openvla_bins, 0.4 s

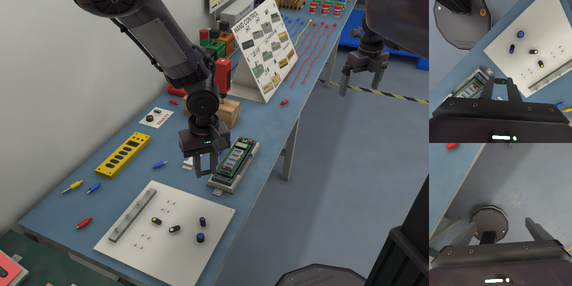R 451 -170 1092, 1 78 63, 94 -21 25, 110. L -22 67 859, 1 78 63, -95 21 -25, 28. Base. Camera 1493, -1 -78 -63

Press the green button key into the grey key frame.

128 128 128 128 128 128 255 146 110 151 128 170 161 1 128 128 128
